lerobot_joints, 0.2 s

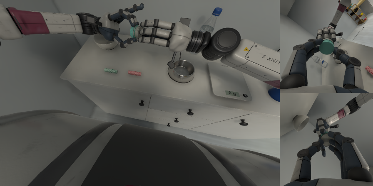R joints 96 44 102 115 139 14 74, 577 60 209, 14 99 -4, -72 13 68, 14, tips 0 -17 147, 23 12 150, 0 15 148, -23 13 150. L joints 119 50 66 88 19 -71 -79, 592 107 205, -24 -96 11, -56 5 -83, 31, tips 0 25 144, 23 -18 146, 0 -24 146, -23 -77 145. Torso joints 93. Camera 243 13 405, 45 9 -89, 20 -98 0
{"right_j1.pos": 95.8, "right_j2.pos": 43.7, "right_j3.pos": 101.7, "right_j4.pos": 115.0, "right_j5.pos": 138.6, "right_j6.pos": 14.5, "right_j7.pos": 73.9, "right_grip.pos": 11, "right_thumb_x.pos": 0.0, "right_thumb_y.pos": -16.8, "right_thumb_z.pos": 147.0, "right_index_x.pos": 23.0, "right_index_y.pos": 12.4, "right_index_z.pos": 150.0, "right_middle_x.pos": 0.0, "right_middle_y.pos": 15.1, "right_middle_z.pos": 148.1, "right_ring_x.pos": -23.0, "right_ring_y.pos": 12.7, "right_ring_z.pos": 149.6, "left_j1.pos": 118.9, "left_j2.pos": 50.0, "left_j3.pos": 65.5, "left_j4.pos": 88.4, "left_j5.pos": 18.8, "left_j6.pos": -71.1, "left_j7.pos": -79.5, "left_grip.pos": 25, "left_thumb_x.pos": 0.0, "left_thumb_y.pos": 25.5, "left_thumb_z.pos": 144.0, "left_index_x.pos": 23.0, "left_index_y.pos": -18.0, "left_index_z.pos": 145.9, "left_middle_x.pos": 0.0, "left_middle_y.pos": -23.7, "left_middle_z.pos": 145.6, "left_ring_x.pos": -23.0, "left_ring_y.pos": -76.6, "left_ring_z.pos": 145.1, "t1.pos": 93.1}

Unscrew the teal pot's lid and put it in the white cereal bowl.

{"right_j1.pos": 95.8, "right_j2.pos": 43.6, "right_j3.pos": 101.6, "right_j4.pos": 115.0, "right_j5.pos": 138.6, "right_j6.pos": 14.5, "right_j7.pos": 73.9, "right_grip.pos": 83, "right_thumb_x.pos": 0.0, "right_thumb_y.pos": -67.8, "right_thumb_z.pos": 148.0, "right_index_x.pos": 23.0, "right_index_y.pos": 91.4, "right_index_z.pos": 138.0, "right_middle_x.pos": 0.0, "right_middle_y.pos": 64.1, "right_middle_z.pos": 150.1, "right_ring_x.pos": -23.0, "right_ring_y.pos": 91.7, "right_ring_z.pos": 137.6, "left_j1.pos": 118.9, "left_j2.pos": 50.0, "left_j3.pos": 65.5, "left_j4.pos": 88.4, "left_j5.pos": 18.8, "left_j6.pos": -71.0, "left_j7.pos": -79.5, "left_grip.pos": 13, "left_thumb_x.pos": 0.0, "left_thumb_y.pos": 0.8, "left_thumb_z.pos": 134.6, "left_index_x.pos": 23.0, "left_index_y.pos": 2.0, "left_index_z.pos": 137.8, "left_middle_x.pos": 0.0, "left_middle_y.pos": -2.7, "left_middle_z.pos": 138.5, "left_ring_x.pos": -23.0, "left_ring_y.pos": -76.0, "left_ring_z.pos": 145.9, "t1.pos": 93.1}
